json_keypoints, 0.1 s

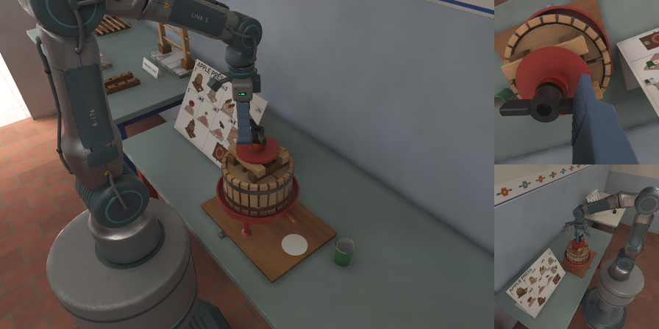R 405 43 336, 0 0 -100, 52 85 0, 90. Base. Camera -19 -645 904, 40 63 -66, 84 -55 -2
{"arm": {"points": [404.6, 44.0, 455.7, 376.4, -3.3, 335.8, 434.0, 90.2, 335.7]}, "base": [0.0, 0.0, 0.000]}

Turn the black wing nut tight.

{"arm": {"points": [413.6, 40.1, 455.6, 385.4, -6.9, 335.5, 443.0, 86.5, 335.6]}, "base": [0.0, 0.1, 0.000]}
